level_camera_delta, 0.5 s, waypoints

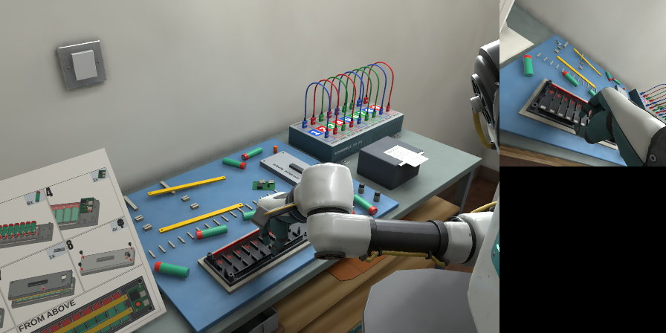R 34 536 611, -5 100 7, -50 -8 86, 4, tips 15 33 124, 15 61 125, 7 43 74, -10 40 66, -22 39 59. Base. Camera 595, -1 51 86, 100 1 0

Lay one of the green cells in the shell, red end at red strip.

R500481500500500500499t500500500i500500500m500500500r500500500l500500500 B500500500
